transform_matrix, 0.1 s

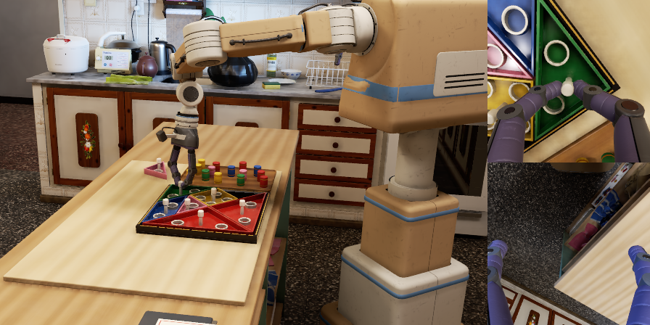R 400 -89 1172, 0 0 -100, 0 100 0, 126, tips 0 -74 146, 0 74 147. L 273 558 897, -8 14 -99, 96 28 -4, 7, tips 0 11 145, 0 -13 146. Base. Camera -1087 1093 1430, 84 -45 -31, -46 -89 3
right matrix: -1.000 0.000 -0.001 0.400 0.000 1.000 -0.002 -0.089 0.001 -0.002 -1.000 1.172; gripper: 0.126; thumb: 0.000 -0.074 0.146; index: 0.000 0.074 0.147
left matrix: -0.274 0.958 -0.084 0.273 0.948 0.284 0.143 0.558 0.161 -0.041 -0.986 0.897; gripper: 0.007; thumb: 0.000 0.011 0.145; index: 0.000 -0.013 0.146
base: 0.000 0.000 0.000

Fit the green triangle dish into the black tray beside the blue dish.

right matrix: -1.000 0.000 0.000 0.400 0.000 1.000 -0.003 -0.089 0.000 -0.003 -1.000 1.172
left matrix: -0.274 0.958 -0.082 0.274 0.948 0.283 0.143 0.558 0.161 -0.039 -0.986 0.896; gripper: 0.000; thumb: 0.000 0.000 0.140; index: 0.000 0.005 0.138
